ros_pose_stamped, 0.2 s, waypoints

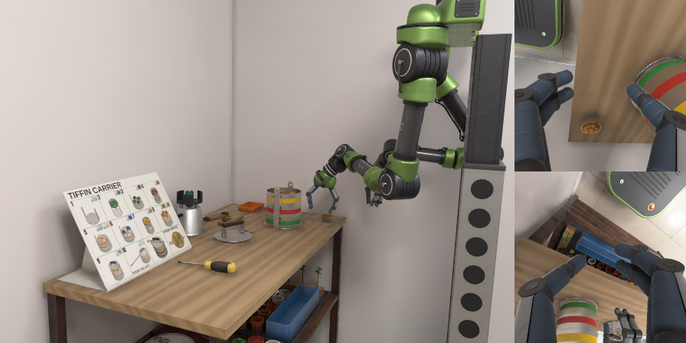R 269 -234 936, 14 12 -98, -61 79 1, 34, tips 0 -26 145, 12 26 147, -12 25 146. L 443 -80 924, 11 -3 -99, 99 11 11, 66, tips 0 42 146, 12 -41 147, -12 -40 147. Base. Camera -31 1650 1342, 40 -90 -15, -91 -40 2
right_pose: {position: {x: 0.2689, y: -0.2341, z: 0.9360}, orientation: {x: -0.320, y: 0.943, z: 0.033, w: 0.085}}
right_gripper: {position: 0.0344}
right_thumb: {thumb_x: 0.0000, thumb_y: -0.0259, thumb_z: 0.1454}
right_index: {index_x: 0.0115, index_y: 0.0257, index_z: 0.1468}
right_middle: {middle_x: -0.0115, middle_y: 0.0255, middle_z: 0.1464}
left_pose: {position: {x: 0.4432, y: -0.0797, z: 0.9240}, orientation: {x: 0.667, y: 0.743, z: 0.025, w: 0.051}}
left_gripper: {position: 0.0656}
left_thumb: {thumb_x: 0.0000, thumb_y: 0.0420, thumb_z: 0.1456}
left_index: {index_x: 0.0115, index_y: -0.0407, index_z: 0.1466}
left_middle: {middle_x: -0.0115, middle_y: -0.0405, middle_z: 0.1467}
base: {forward: 0.0000, left: 0.0000, turn_left: 0.000}

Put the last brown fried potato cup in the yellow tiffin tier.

right_pose: {position: {x: 0.2093, y: -0.2451, z: 0.9169}, orientation: {x: -0.311, y: 0.945, z: 0.034, w: 0.099}}
right_gripper: {position: 0.0341}
right_thumb: {thumb_x: 0.0000, thumb_y: -0.0255, thumb_z: 0.1455}
right_index: {index_x: 0.0115, index_y: 0.0255, index_z: 0.1467}
right_middle: {middle_x: -0.0115, middle_y: 0.0256, middle_z: 0.1463}
left_pose: {position: {x: 0.4548, y: -0.1855, z: 0.9039}, orientation: {x: 0.768, y: 0.639, z: 0.044, w: -0.018}}
left_gripper: {position: 0.0661}
left_thumb: {thumb_x: 0.0000, thumb_y: 0.0424, thumb_z: 0.1456}
left_index: {index_x: 0.0115, index_y: -0.0411, index_z: 0.1466}
left_middle: {middle_x: -0.0115, middle_y: -0.0408, middle_z: 0.1467}
base: {forward: 0.0002, left: 0.0003, turn_left: 0.000}
